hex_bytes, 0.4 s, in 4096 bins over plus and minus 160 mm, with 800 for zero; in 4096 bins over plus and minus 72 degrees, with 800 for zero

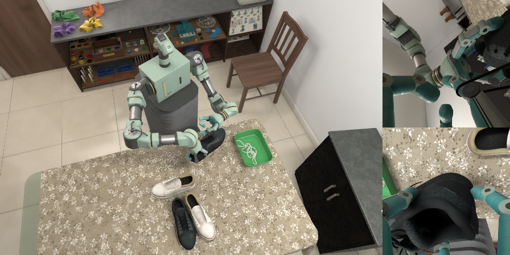R 10 1316 633, 16 98 14, -94 10 33, 91, tips 0 -57 147, 46 22 146, -47 23 147. L 44 1201 705, -75 -3 -66, 11 98 -16, 9, tips 0 1 147, 16 -9 109, -16 -10 109. Base. Camera 1564, -1 85 52, 100 1 0

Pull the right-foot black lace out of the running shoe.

80080080080080080078280080080080080080080080080086675D7EF7F1800813EE6800800800800800800800800800800800800
